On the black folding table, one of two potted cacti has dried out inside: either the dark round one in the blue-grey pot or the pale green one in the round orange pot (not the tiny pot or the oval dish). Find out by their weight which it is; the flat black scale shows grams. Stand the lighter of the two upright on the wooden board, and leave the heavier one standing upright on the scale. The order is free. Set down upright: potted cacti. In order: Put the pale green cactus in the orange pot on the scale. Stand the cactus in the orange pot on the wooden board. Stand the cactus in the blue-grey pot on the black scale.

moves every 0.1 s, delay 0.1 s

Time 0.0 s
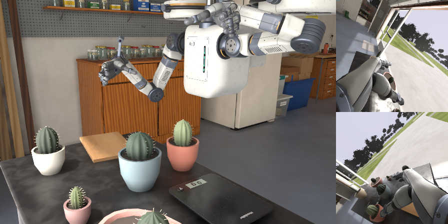C515 R456537522560523423421502439096t515488623i521606624m504606625r487607622l472604602e484571610 L524490436427528438436503577096t515512623i521394624m504394625r487393622l472396602e603500470

hold
Lt500501499i500498499
Lt500508497i500491496m500495498r500498499
Lt499515492i500484491m500490494r500492495l499495497
Lt501520487i500479485m500482487r500485490l499489492
Lt501516487i500484488m500482486r500483488l498483485
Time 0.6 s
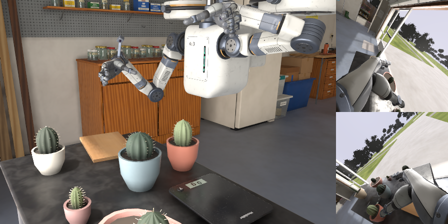C515 R456537522560523423421502439096t515488623i521606624m504606625r487607622l472604602e484571610 L524490436427528438436503577096t515520620i521388622m504389623r487390620l472394601e603500470

Lt499509491i500490490l499487488
Lt499505495m500494495r500492494
Lt500501498i500498497r500495495l499496495
Ll499497496
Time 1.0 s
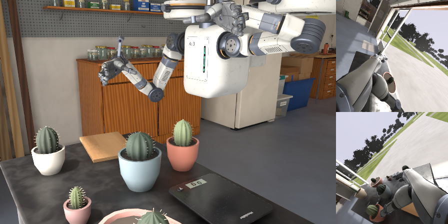C515 R456537522560523423421502439096t515488623i521606624m504606625r487607622l472604602e484571610 L524490436427528438436503577096t515536607i521371608m504371609r487373608l470378587e603500470

L500501500m500499500r500498498
L498505500502502498500
L496511500504504495500
L494518500507506492500
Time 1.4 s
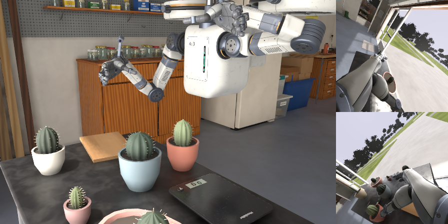C515 R456537522560523423421502439096t515488623i521606624m504606625r487607622l472604602e484571610 L523491436426530439437503578096t515536606i521370607m504369608r487369604l470377586e603501470

L492525502509509490500
L491531504511513488500
Re500500500 L491536506512516487500e501529499
L492539509513519487500e501530502
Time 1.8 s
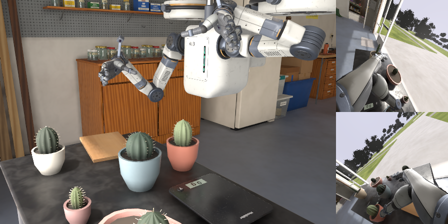C515 R456537522560523423421502439096t515488623i521606624m504606625r487607622l472604602e484571610 L520502437425548454448501586096t515536606i521370607m504369608r487369604l470377586e603507469

L493541512514522487500e505531505
L495538515513524490500e505533508
L498536517511525492500e508534512
L501533518509526495500e509533516
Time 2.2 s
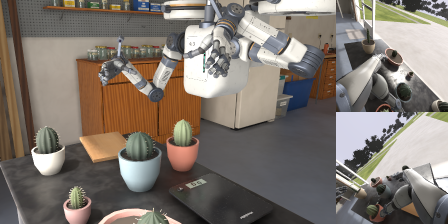C515 R456537522560523423421502439096t515488623i521606624m504606625r487607622l472604602e484571610 L517519443426567490477490597096t515536606i521370607m504369608r487369604l470377586e605520471

L505529518508525498500e511532520
L509524517506524502500e512531524
L512519515503522505500e513528527
L515514511500519507500e513523528
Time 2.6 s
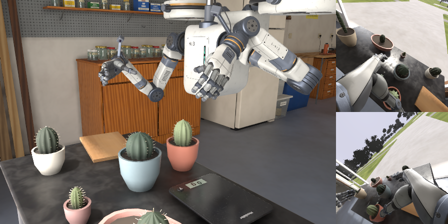C515 R456537522560523423421502439096t515488623i521606624m504606625r487607622l472604602e484571610 L519532452431568525514479597096t515536606i521370607m504369608r487369604l470377586e609534480

L517510508498515508500e513519529
L519508506496512509500e512516530
L519506504495509509500e511513529
L519504501495506508500e510509526
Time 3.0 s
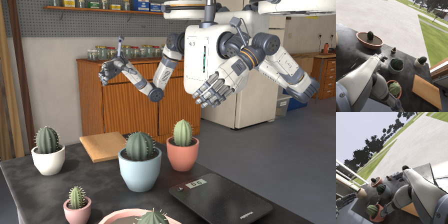C515 R456537522560523423421502439096t515488623i521606624m504606625r487607622l472604602e484571610 L526537457431561540539484591096t515536606i521370607m504369608r487369604l470377586e615543493

L518502499494504507500e508506523
L516501499494502505500e507504520
L513501499496501504500e505502515
L509501499497500503500e504501510
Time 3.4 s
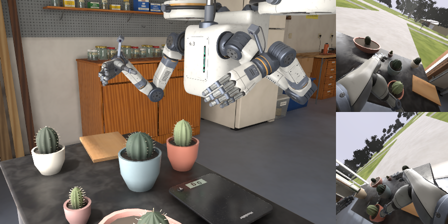C515 R456537522560523423421502439096t515488623i521606624m504606625r487607622l472604602e484571610 L533538457428557539545497589096t515536606i521370607m504369608r487369604l470377586e619546503

hold
L501500500
hold
hold
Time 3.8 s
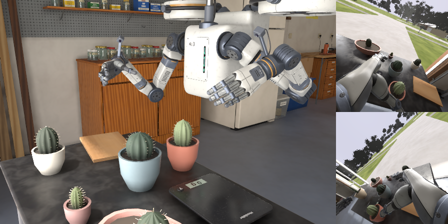C515 R456537522560523423421502439096t515488623i521606624m504606625r487607622l472604602e484571610 L536538456426556537545500589096t515536606i521370607m504369608r487369604l470377586e620547506

L497506501500500498500
L494513501498501496500
L490523501497501494500
L487531502496501492500
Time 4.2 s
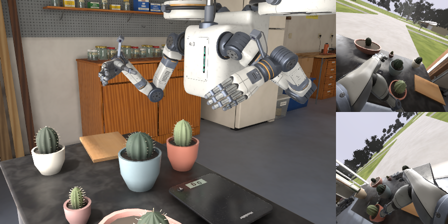C515 R456537522560523423421502439096t515488623i521606624m504606625r487607622l472604602e484571610 L534542457429559537546500589096t515536606i521370607m504369608r487369604l470377586e620547505

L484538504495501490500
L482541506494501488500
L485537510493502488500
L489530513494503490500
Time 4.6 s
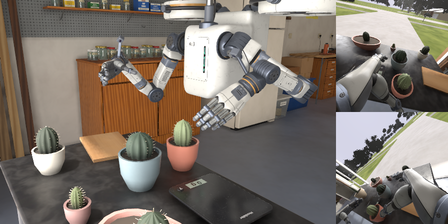C515 R456537522560523423421502439096t515488623i521606624m504606625r487607622l472604602e484571610 L527559458440572533548499588096t515536606i521370607m504369608r487369604l470377586e620546504

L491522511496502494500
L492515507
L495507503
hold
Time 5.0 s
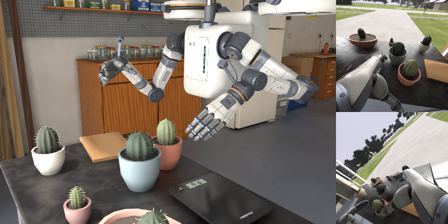C515 R456537522560523423421502439096t515488623i521606624m504606625r487607622l472604602e484571610 L524568462446578531550500587096t515536606i521370607m504369608r487369604l470377586e619546503

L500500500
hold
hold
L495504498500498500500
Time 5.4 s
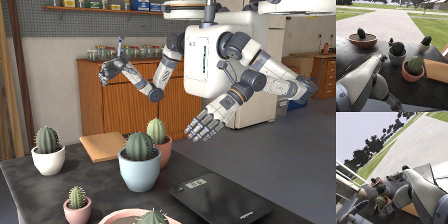C515 R456537522560523423421502439096t515488623i521606624m504606625r487607622l472604602e484571610 L524568462446578531550500587096t515536606i521370607m504369608r487369604l470377586e619546503

L488510496500495500500
L480517494500491499500
L473522494500487499500
L470522497500484500500
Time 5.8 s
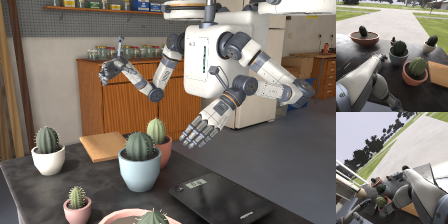C515 R456537522560523423421502439096t515488623i521606624m504606625r487607622l472604602e484571610 L517573460444579526541499591096t515536606i521370607m504369608r487369604l470377586e616549501

L470519501500483500500
L473512506499482500500
L475507509499482500500
L474502510499482500500
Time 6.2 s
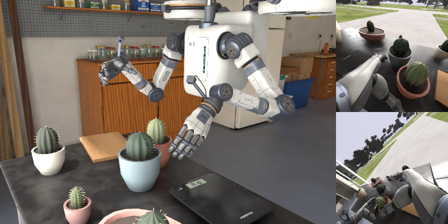C515 R456537522560523423421502439096t515488623i521606624m504606625r487607622l472604602e484571610 L505580461439578511516499599096t515536606i521370607m504369608r487369604l470377586e602563503

L474500510499482500500
L479496511499482500500
L486492512500482499500
L495489513500483499500e470507514
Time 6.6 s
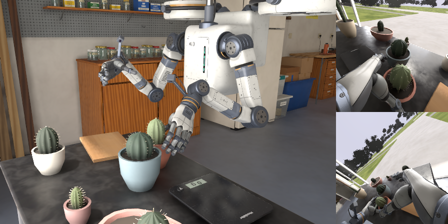C515 R456537522560523423421502439096t515488623i521606624m504606625r487607622l472604602e484571610 L495580465438578493489500599096t515536606i521370607m504369608r487369604l470377586e582574511

L502489514499484500500e480503508
L503493511499487500500e488502503
L500500507500492500500e491501499
L494508502501495500500e496499493
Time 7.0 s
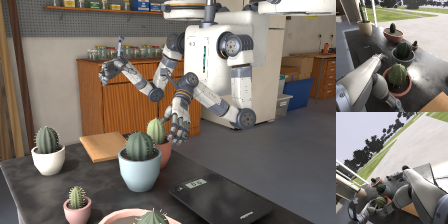C515 R456537522560523423421502439096t515488623i521606624m504606625r487607622l472604602e484571610 L495576470441578480468500595096t515536606i521370607m504369608r487369604l470377586e572577516

L490515498e498498489
L489516496500499499500e498498491
L491512497
L495507498
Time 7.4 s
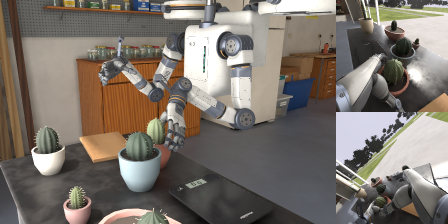C515 R456537522560523423421502439096t515488623i521606624m504606625r487607622l472604602e484571610 L491582469442579478464500593096t515536606i521370607m504369608r487369604l470377586e570576512

hold
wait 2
Lt500496505i500505505m500506505r500505505l502505506
hold
Li500505504m500506504r500505504l502505505
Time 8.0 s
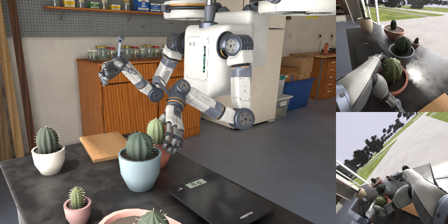C515 R456537522560523423421502439096t515488623i521606624m504606625r487607622l472604602e484571610 L490583469442579478465500594096t515535607i521371608m504371610r487370605l470378587e570576512

Lt500497502i500506504m500506504r500506504l501505505
Lt500497502i500505504m500505504r500505504l500505505
Lt500496502i500504503m500504503r500504504l500505504
Lt500496502i500504503m500505503r500504503l500505504
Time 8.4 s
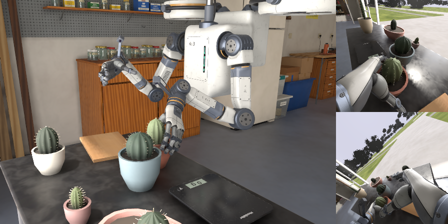C515 R456537522560523423421502439096t515488623i521606624m504606625r487607622l472604602e484571610 L490583469442579478465500594096t515530612i521379614m504379616r487378612l472386596e570576512

Lt500497502i500505503m500505503r500506504l500509506
Li500504503m500504503r500506504l500508505
Li500504503m500504503r500505503l500505503
Lt500498501i500504503m500504503r500505503
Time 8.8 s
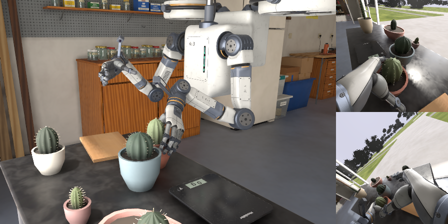C515 R456537522560523423421502439096t515488623i521606624m504606625r487607622l472604602e484571610 L490583469442579478465500594096t516526615i521384618m504385620r487384616l472397603e570576512

Lt500496502i500505503m500505503r500505503
Lt500496503i500502501m500505503r500505503
Lt500496503i500501500m500505503r500505502l500497498
Lt500496503m500505502r500505501
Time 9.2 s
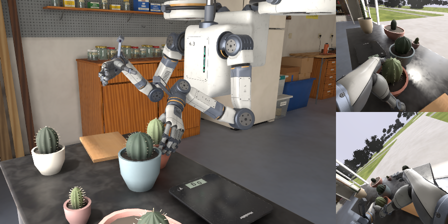C515 R456537522560523423421502439096t515488623i521606624m504606625r487607622l472604602e484571610 L490583469442579478464500593096t515522617i521387620m504390624r488390620l472398604e570576512

Lt500496502m500500499r500505501l500497498
Lt500493503m500500499r500506500l500497498
Lt500494503i500499500r500506500
Lr500500501
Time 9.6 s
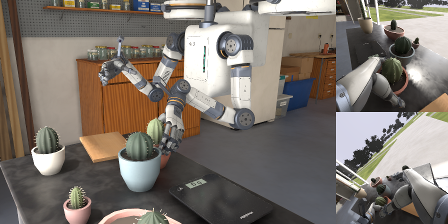C515 R456537522560523423421502439096t515488623i521606624m504606625r487607622l472604602e484571610 L490583469442579478465500593096t515516621i521387620m504390624r488396621l472394601e570576512

Lt500496502r500499501
Lt500495502
hold
Lt500494501i500506502m500502500r500499500
Lt500477504i500514505m500507501r500501500l500501501
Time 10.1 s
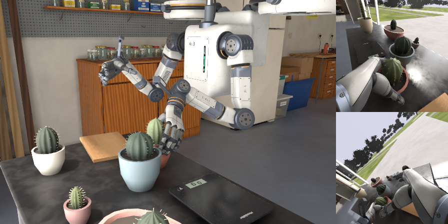C515 R456537522560523423421502439096t515488623i521606624m504606625r487607622l472604602e484571610 L490583469442579478465500594096t515511623i521386620m504391624r487396622l472393600e570576512

Lt501461503i499521506m500512502r500503501
L500500500t501458501i499522505m500514502l500502501
Lt501457500i499525506m500518503r501506501l500503502
Li499526506l500501501
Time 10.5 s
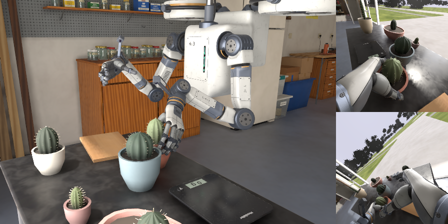C515 R456537522560523423421502439096t515488623i521606624m504606625r487607622l472604602e484571610 L490583469442579478465500594096t516503625i521390622m504392624r487396622l472394601e570576512

Lt500459500
Lt500458500l500501501
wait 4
L500497499
L500490499500500501500
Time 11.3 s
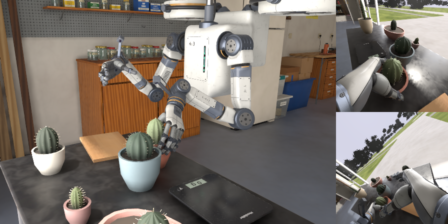C515 R456537522560523423421502439096t515488623i521606624m504606625r487607622l472604602e484571610 L490582469442579478465500593096t516504625i522391622m504393625r487397622l472397603e570576512

L500483499
L499477500i499524506m501518501r501506501
L500480500
hold
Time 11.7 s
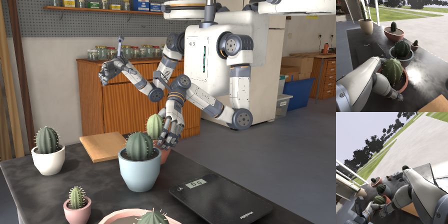C515 R456537522560523423421502439096t515488623i521606624m504606625r487607622l472604602e484571610 L490577469442578478464500593096t514505625i521391622m503393625r487397622l472397603e567576512

L501496500
hold
hold
L505498496
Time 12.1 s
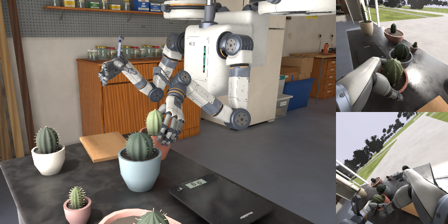C515 R456537522560523423421502439096t515488623i521606624m504606625r487607622l472604602e484571610 L490575469442578478465500593096t514505625i521390622m503393625r487397622l472397603e566576511

L511497491499498500500
L519497484499497500500e514498493
L525496478500496500500e519497490
L531496471500495500500t503457500i498524505r501507501e522495490
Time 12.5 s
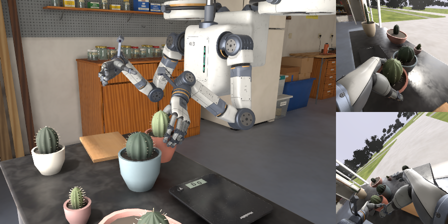C515 R456537522560523423421502439096t515488623i521606624m504606625r487607622l472604602e484571610 L496574463442578476462500592096t514505625i521390622m503393625r487397622l472397603e570575510

L535495467500494500500e524494491
L536494464500495500500e525493490
L534493463499496500500e523492489
L533493461499497499500e521491488
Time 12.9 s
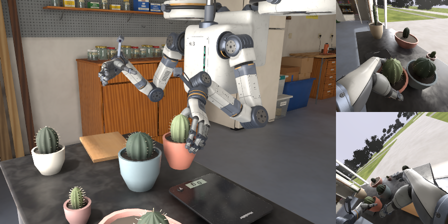C515 R456537522560523423421502439096t515488623i521606624m504606625r487607622l472604602e484571610 L511573449444578472455499589096t515504625i521390622m503393625r486397622l472397603e580573506

L531492459e520489486
L528491456499502499500e519487484
L524491455499506500500e518486482
L521493458500509500500e517485483
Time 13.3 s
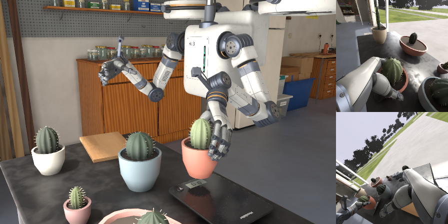C515 R456537522560523423421502439096t515488623i521606624m504606625r487607622l472604602e484571610 L523570430444578473457500590096t515504625i521390622m503393625r486397622l472397603e589568500

L518495462500511499500e516483484
L515498468499513499500e516483487
L512502474499513500500e514486490
L510505481499511500500t501458500m502518501r502508501e511490494
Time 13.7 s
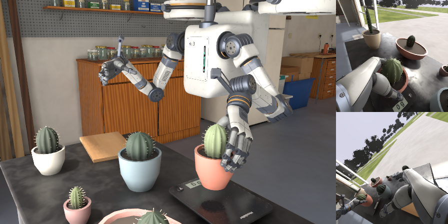C515 R456537522560523423421502439096t515488623i521606624m504606625r487607622l472604602e484571610 L530569415440578484473500596096t515504625i521390622m503393625r486397622l472397603e596561493

L507508488499508500500e507494497
L503513495499504500500e503499501
L502516497500502500500
L501513500
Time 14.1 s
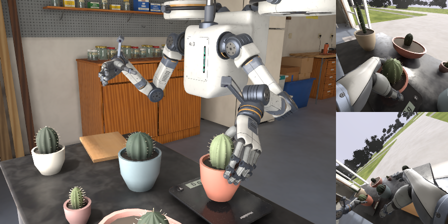C515 R456537522560523423421502439096t515488623i521606624m504606625r487607622l472604602e484571610 L532574410438578489484500599096t515504625i521390622m503393625r487397622l472397603e599558491

L500508501
L500504501
hold
L500502500500500499500
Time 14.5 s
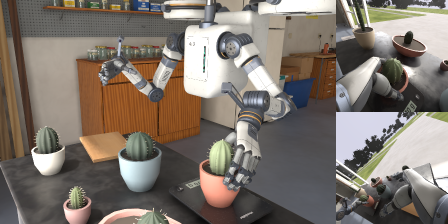C515 R456537522560523423421502439096t515488623i521606624m504606625r487607622l472604602e484571610 L532577410438578489484501599096t516505625i521390622m504393625r487398622l472397603e599559493

Lt499458500i498523505m502517501
hold
L500503500t498468502i498517505m501513502r501506501
Lt499490502i499506502m500504501r500502500
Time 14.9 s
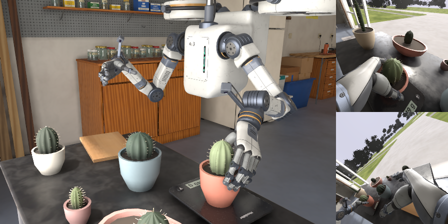C515 R456537522560523423421502439096t515488623i521606624m504606625r487607622l472604602e484571610 L532577410439578489484501599096t516505625i521390622m504393625r487398622l472397603e599559492

Lt500501500i500499500m500499500r500499500l500499499
Lt500502499i500498498m500497498r500497500l500497498
Lt500502499i500496497m500495497r500495499l500494496
Lt499513494i500483487m500485489r501485492l500488491
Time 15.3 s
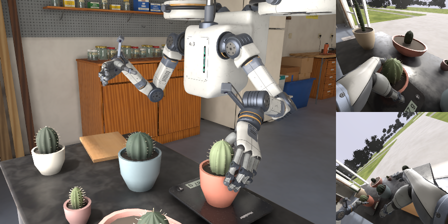C515 R456537522560523423421502439096t515488623i521606624m504606625r487607622l472604602e484571610 L532578410439578489484501599096t517508624i521388621m504390624r487395622l472395601e599559492

Lt499528483i499482484m500483486r501478485l497482483
Lt499525483i500488489m500488490
Lt497512489i500496496m500492493l498492492
Lt499503496i500500501r500494496
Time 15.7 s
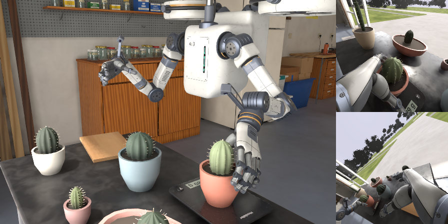C515 R456537522560523423421502439096t515488623i521606624m504606625r487607622l472604602e484571610 L532578410439578489484501599096t516535608i521370606m504373611r488373608l469377585e599559493

Ll500499499
Lr500498498
hold
hold
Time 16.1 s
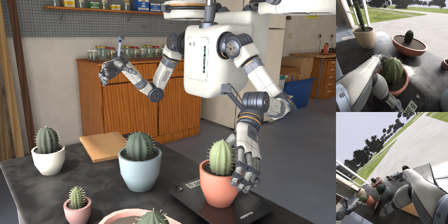C515 R456537522560523423421502439096t515488623i521606624m504606625r487607622l472604602e484571610 L532578410439578489484501599096t515536607i521371607m504370608r488370604l469375583e599559493

Lt500495504i500505504m500505504r500505504l502504505
hold
Lt500496504i500504504m500504504r500504504l502505505
Lt500498503i500504504m500504504r500504504l501505505
Lt500498502i500504504m500504504r500504504
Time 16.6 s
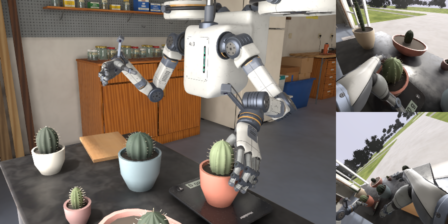C515 R456537522560523423421502439096t515488623i521606624m504606625r487607622l472604602e484571610 L532578410439578489484501599096t515531611i521375612m504375612r488374609l471380590e599559493

Lt500497502i500506504m500505504r500505504
Lt500497502i500507505m500505504r500506504l500503503
Lt500497502i500506504m500505504r500506504
Lt500497502i500506504m500505504r500505504l501504503
